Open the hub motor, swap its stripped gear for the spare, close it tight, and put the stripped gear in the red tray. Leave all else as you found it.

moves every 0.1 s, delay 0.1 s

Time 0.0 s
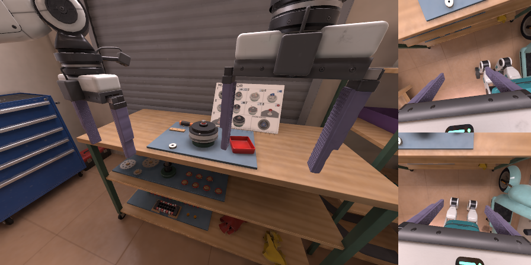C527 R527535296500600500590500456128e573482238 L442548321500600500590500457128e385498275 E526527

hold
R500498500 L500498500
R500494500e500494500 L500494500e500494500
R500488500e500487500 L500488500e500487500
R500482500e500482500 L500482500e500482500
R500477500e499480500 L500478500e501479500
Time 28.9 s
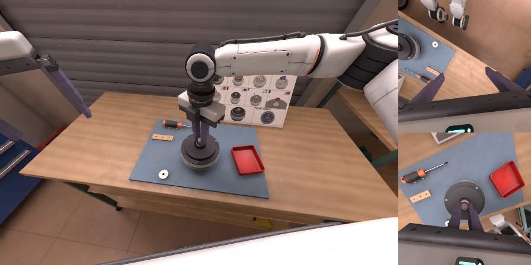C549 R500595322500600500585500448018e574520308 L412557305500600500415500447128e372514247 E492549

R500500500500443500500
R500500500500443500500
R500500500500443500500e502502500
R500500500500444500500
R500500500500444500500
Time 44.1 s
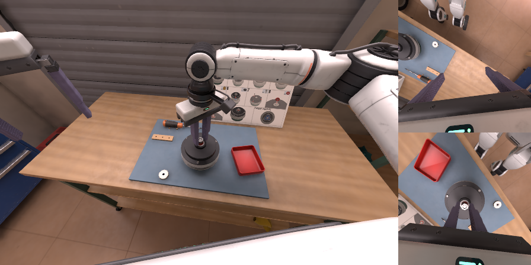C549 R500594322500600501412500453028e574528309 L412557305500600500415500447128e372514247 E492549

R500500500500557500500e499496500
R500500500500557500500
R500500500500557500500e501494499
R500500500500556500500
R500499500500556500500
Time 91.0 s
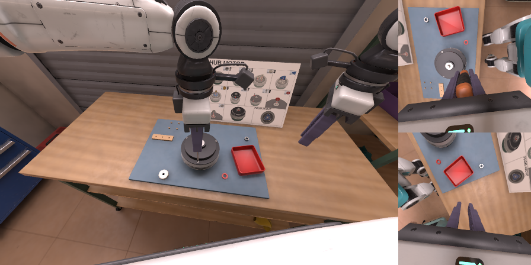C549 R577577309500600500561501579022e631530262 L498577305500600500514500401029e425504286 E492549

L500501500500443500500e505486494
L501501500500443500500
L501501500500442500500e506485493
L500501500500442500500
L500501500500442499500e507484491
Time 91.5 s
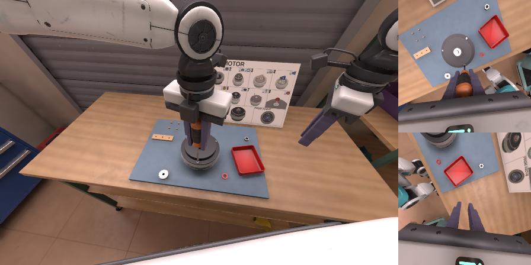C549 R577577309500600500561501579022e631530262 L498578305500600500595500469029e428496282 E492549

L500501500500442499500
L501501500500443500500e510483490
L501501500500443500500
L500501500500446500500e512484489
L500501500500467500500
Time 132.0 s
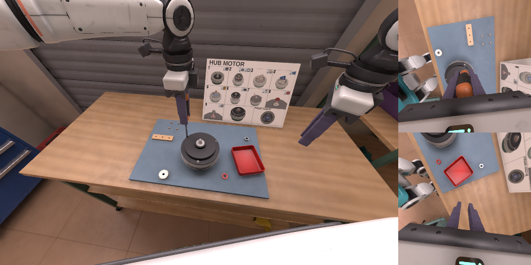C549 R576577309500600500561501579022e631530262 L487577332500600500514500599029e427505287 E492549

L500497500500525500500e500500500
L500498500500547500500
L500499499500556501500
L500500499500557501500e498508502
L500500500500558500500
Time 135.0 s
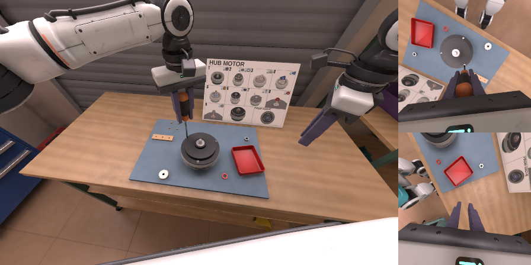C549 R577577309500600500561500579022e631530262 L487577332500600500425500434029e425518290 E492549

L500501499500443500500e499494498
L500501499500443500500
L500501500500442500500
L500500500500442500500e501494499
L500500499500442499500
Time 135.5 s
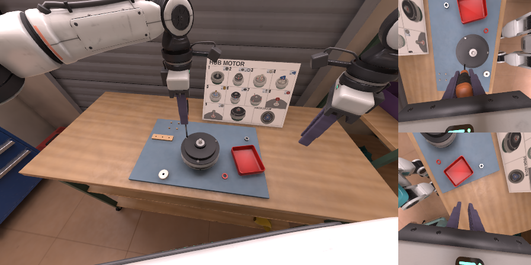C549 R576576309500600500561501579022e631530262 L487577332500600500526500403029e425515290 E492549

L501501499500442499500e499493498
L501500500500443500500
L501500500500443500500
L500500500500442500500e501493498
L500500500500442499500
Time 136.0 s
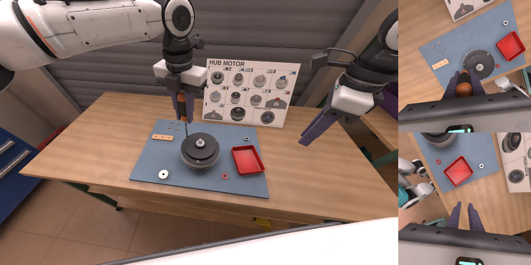C549 R576577309500600500561501579022e631530262 L487577331500600500595500469029e425513289 E492549

L501500500500442499500e502492498
L501500500500442499500
L500500501500443500500e504491498
L500500501500443500500
L500500501500443499500
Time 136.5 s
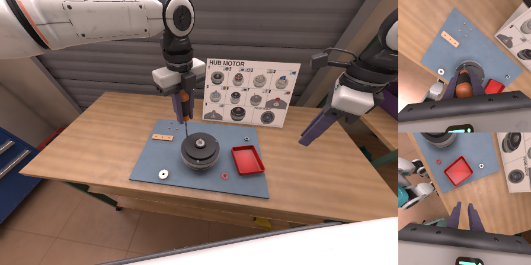C549 R577577309500600500561501579022e631530262 L487577332500600500570500571029e426508288 E492549

L500500500500447499500e503490497
L500500500500467500500
hold
hold
L500500500500500500500
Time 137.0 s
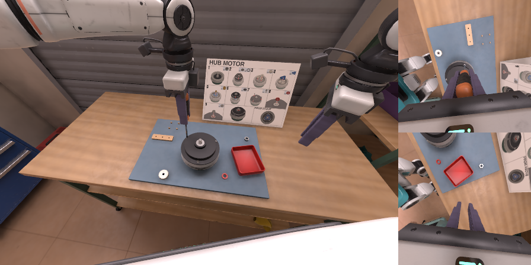C549 R577577309500600500561501579022e631530262 L487577332500600500515500599029e427504286 E492549

hold
L500498500
L500490500
L501481500500504500500
L503483500500521500500
L505490500500538500500
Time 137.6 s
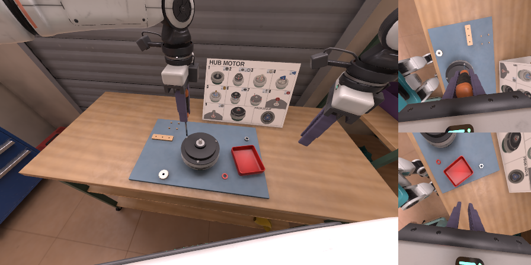C549 R577577309500600500561501579022e631530262 L488573332500600500517500598029e428503286 E492549

L507495499500546501500
L509496499500547500500e506504503
L510497499500547500500e507503502
L509498498500547500500e507505503
L509499498500547500500e506506503
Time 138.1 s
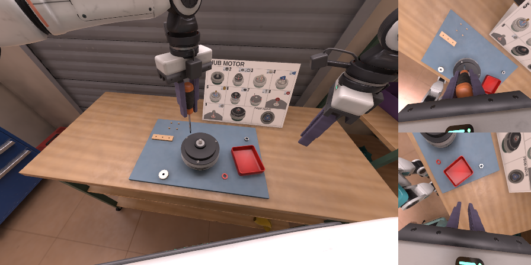C549 R576577309500600500561500579022e631530262 L492569331500600500585500553029e430505287 E492549

L509499499500547500500e507505503
L510499499500547501500e509504502
L510500499501547501500
L510500499500547500500
L509499499500547500500
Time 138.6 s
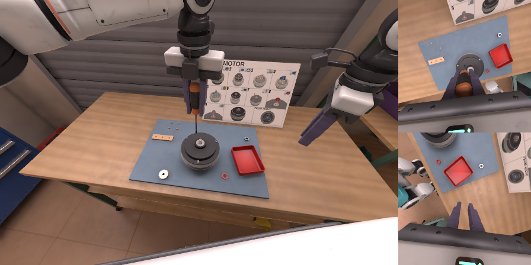C549 R576577309500600500561500579022e631530262 L497569330500600500594500466029e434509289 E492549

L510499499500547500500e508503501
L510500499500547500500e509502501
L510500499500547500500e510504502
L509500499501547500500e508504502
L510500499501547500500e508504501
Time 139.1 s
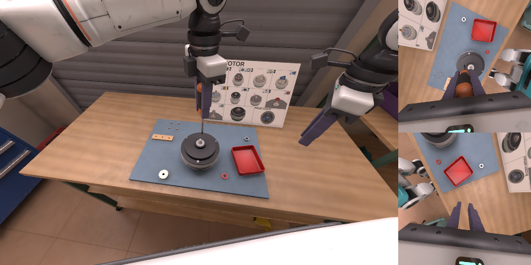C549 R577577309500600500561501579022e631530262 L503569330500600500522500403029e440512290 E492549

L510500498500547500500e509504501
L510501499500547501500e509503500
L509501499501547500500
L509501499500547500500
L509501498500547500500
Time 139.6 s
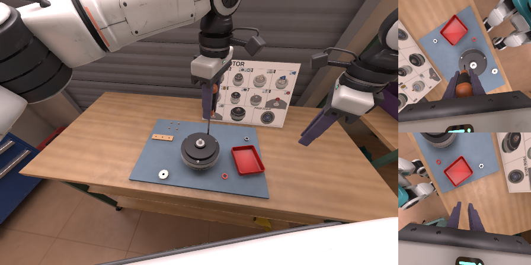C549 R576577309500600500561501579022e631530262 L508569329500600500444500417029e444514291 E492549

L510502499500547500500e509502500
L510503499500547500500e509501499
L509503499501547500500e509503501
L508504499501548500500e506505501
L507505499500548500500e507506501
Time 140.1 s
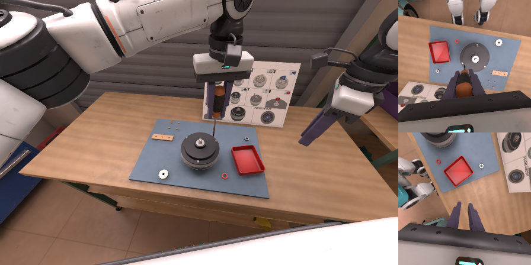C549 R577577309500600499561501579022e631530262 L513571328500600500400500493029e449516291 E492549

L506507499500545500500e505506501
L504509500500538500500e503505501
L502510500500529500500
L501507500500516500500
hold
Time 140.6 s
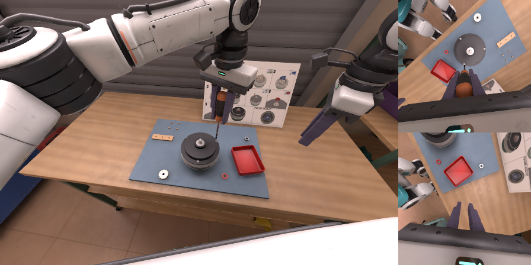C549 R577577309500600500561501579022e631530262 L516575328500600500423500564029e451519291 E492549

L500500500500501500500
hold
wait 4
L499501500
L499503499
L500504499
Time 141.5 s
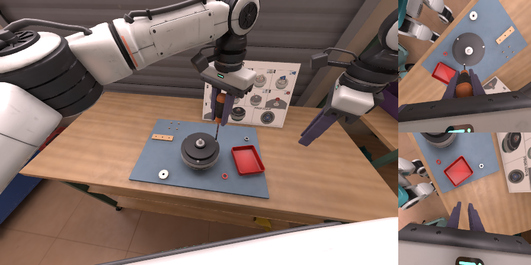C549 R577577309500600500561501579022e631530262 L515576328500600500427500568029e451520291 E492549

L500503500
L500503500
L500503500
L500502500
hold
hold
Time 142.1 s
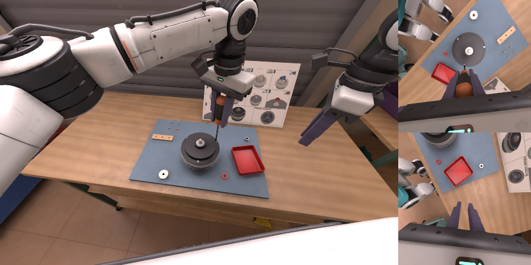C549 R577577309500600500561500579022e631530262 L516578328500600500427500568029e450521292 E492549

L500501500500476500500
L500501501500452500500e500497499
L499501500500444500500
L499501500500443500500
L499500500500443500500e501497500
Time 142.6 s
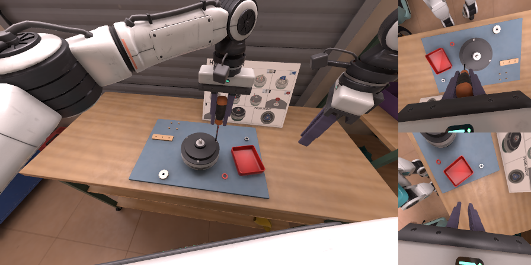C549 R577577309500600500561501579022e631530262 L515578328500600500400500506029e450520292 E492549

L500500500500443500500
L500500500500443500500
L500500500500444500500e500497499
L500500500500444500500
L500500499500443500500e497495498
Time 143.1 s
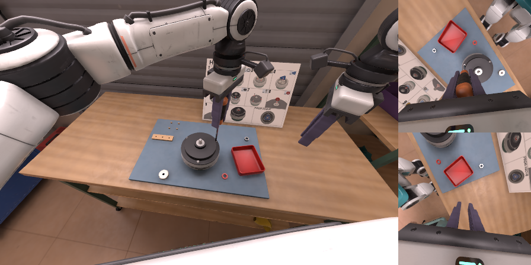C549 R577577309500600499561501579022e631530262 L515578328500600500449500414029e450519291 E492549

L500500499500443500500
L500500500500447500500
L500500500500468500500
L500500500500489500500
hold
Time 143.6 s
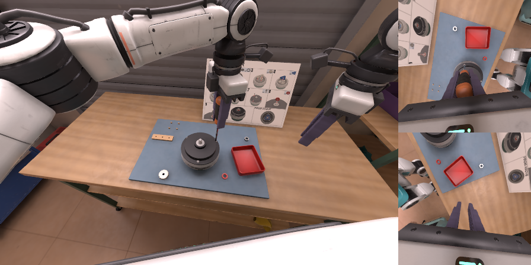C549 R577577309500600500561501579022e631530262 L515578328500600500530500405029e450518291 E492549

hold
L500500500501476500500e499495499
L500501499501452500500
L500501500500444499500e498495499
L500501500500443499500
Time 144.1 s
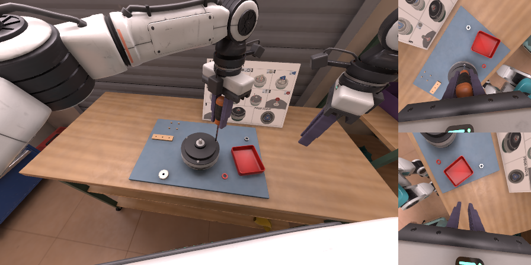C549 R577577309500600500561500579022e631530262 L515578328500600500570501429029e450516291 E492549

L501501500500443500500
L501501500500444500500e502494498
L500501500500444500500
L500501501500443499500
L500501501500443500500e501494498
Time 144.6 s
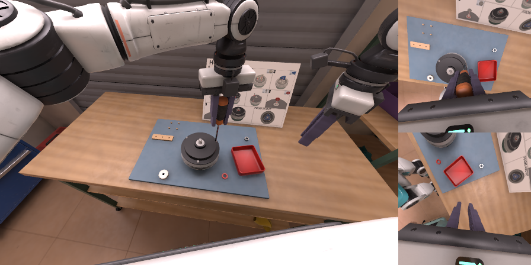C549 R577577309500600500561501579022e631530262 L515578328500600500596500529029e450513290 E492549

L500501501500443500500
L500501500500443500500
L500501500500447500500e501493497
L500501500500468500500
L500501500500489501500
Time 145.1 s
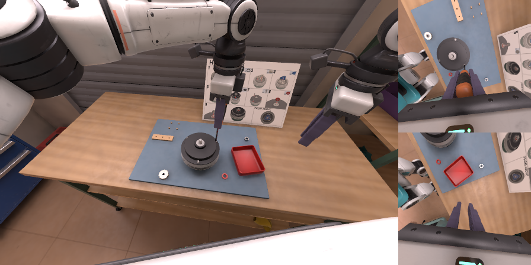C549 R577577309500600500561501579022e631530262 L516578328501600500525500597029e451510289 E492549

hold
hold
L500499500500501500500
L500498500500505500500
L500497500500525500500
L500498499500547500500
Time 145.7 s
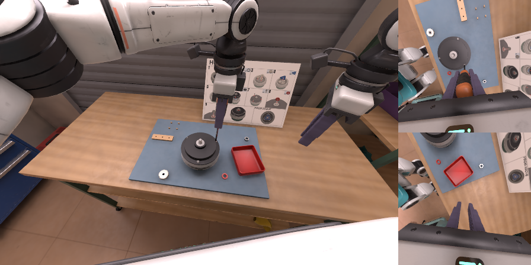C549 R577577309500600500561501579022e631530262 L516578328500600500524500597029e451510289 E492549

L499499499500556500500e498505502
L499500500500557501500
L500500500500557501500
L500500500500558500500e500504502
L500500500500558500500
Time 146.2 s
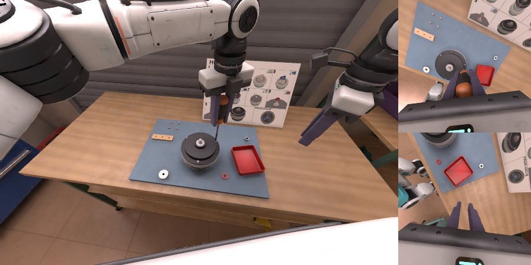C549 R577577309500600500561501579022e631530262 L515577328500600500595500532029e451513290 E492549

L499500500500557500500
L499500500500557500500e498504501
L499500500500558501500
L500499500500558501500
L500500501500558500500e500504501
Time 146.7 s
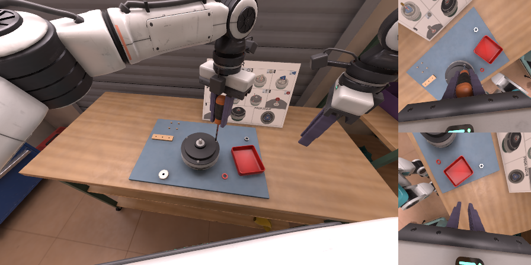C549 R577577309500600499561501579022e631530262 L515577328500600500570500429029e450516291 E492549

L500500501500558500500
L500500501501557500500
L500500500500557500500e499502500
L500500500500558500500
L501499501500558500500
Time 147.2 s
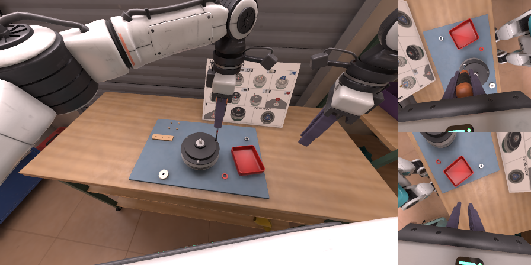C549 R577577309500600500561501579022e631530262 L515577328500600500468500405029e450518291 E492549

L500499501501558501500e500501500
L500500500501557500500
L501500500500557500500
L501501500500558501500e502502500
L501501500500554500500
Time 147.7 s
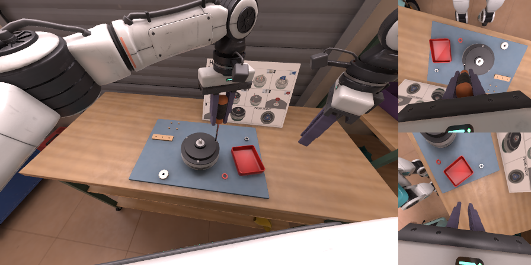C549 R577577309500600500561500579022e631530262 L515577328500600500401500487029e450520292 E492549

L500501500500533500500
L500502500500507500500
L500502500500477500500
L500501500500454500500e500496499
L499501500500444500500
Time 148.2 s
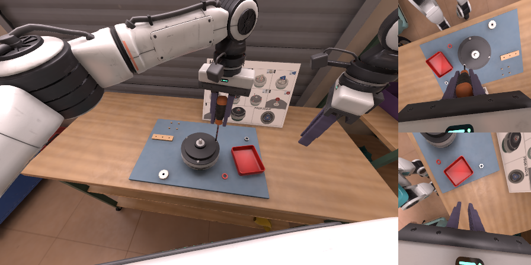C549 R577577309500600500561501579022e631530262 L515578328500600500402500522029e450521292 E492549

L499501500500442499500
L499501500500443499500e499498501
L500501500500443500500
L500501500500442500500e501495499
L500501500500442500500
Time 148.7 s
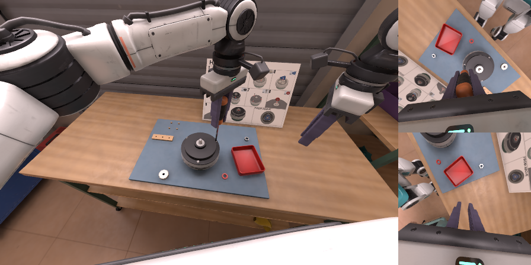C549 R577577309500600500561500579022e631530262 L515578328500600500435500424029e450519291 E492549

L500501500500442499500
L500501499500442499500e499495500
L500501500500442500500
L501501500500442500500
L500501500500443500500e500496499
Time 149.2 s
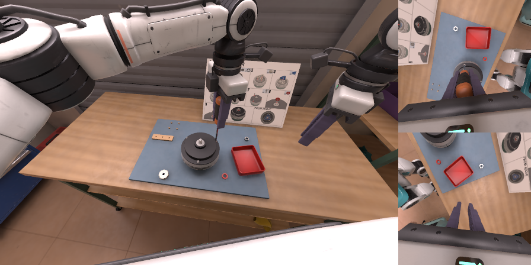C549 R577577309500600500561500579022e631530262 L515578328500600500540500408029e450517291 E492549

L500501500500443499500
L500501500500442499500
L501501500500442500500e502494498
L501501500500442500500
L501501500500442500500
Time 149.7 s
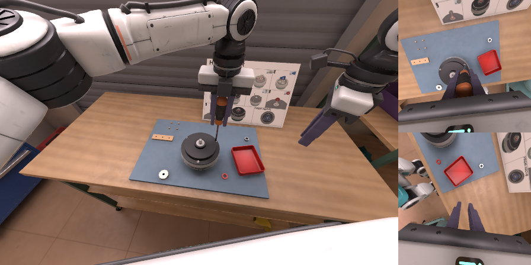C549 R577577309500600500561501579022e631530262 L515578328500600500600500495029e450515290 E492549

L501501500500443500500e501493497
L500501501500443500500
L500501501500442500500
L500501501500446500500
L500501500501467500500
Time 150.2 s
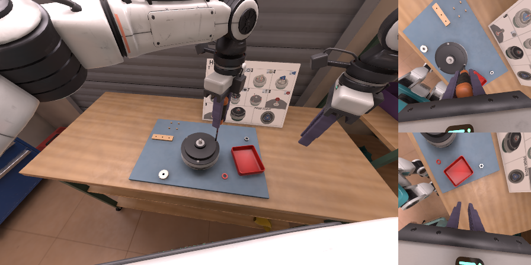C549 R576577309500600500561501579022e631530262 L516578328500600500549500587029e451512289 E492549

L500501500501489500500
hold
hold
L500499500
L500498500500504500500
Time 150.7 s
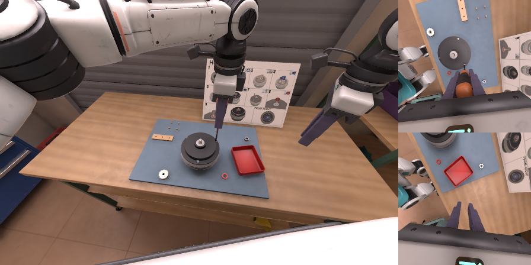C549 R577577309500600500561501579022e631530262 L516578328500600500521500598029e451511289 E492549

L500497500500525500500e501499500
L500498500500547500500
L500499500500556501500
L499500499500557501500e500505502
L499500499500557501500
